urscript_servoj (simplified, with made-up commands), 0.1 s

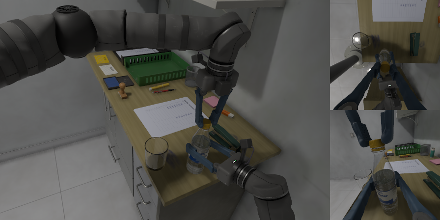R joints 37 21 -40 71 -82 58 -95, 636 15 110, 25 95 -17, 97 -26 -1, 52. L joints 94 6 -92 59 -121 111 -107, 634 5 222, 0 -1 -100, 83 -56 0, 29. Camera 150 -162 619, 67 44 -60, 59 -80 8
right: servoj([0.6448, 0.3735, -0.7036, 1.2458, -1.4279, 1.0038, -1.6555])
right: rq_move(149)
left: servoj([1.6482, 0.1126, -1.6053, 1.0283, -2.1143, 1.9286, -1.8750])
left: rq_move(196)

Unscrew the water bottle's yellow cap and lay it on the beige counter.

right: servoj([0.6413, 0.3754, -0.6998, 1.2474, -1.4258, 1.0018, -1.6592])
right: rq_move(152)
left: servoj([1.6196, 0.1149, -1.5487, 1.0316, -2.1921, 1.9729, -1.3017])
left: rq_move(209)
